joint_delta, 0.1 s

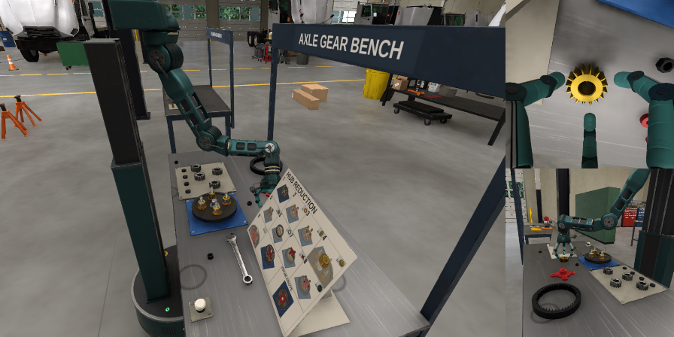R joints 34 21 73 -38 -82 -107, 408 -302 38, 0 0 -100, 27 96 0, 72, tips 0 -45 152, 38 22 153, -38 22 152. Torso joints 784. Base. Camera 38 -1100 708, 30 82 -49, 94 -33 2

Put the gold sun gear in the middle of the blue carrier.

R502505461496530521501t500500500i500500500m500500500 B500500500
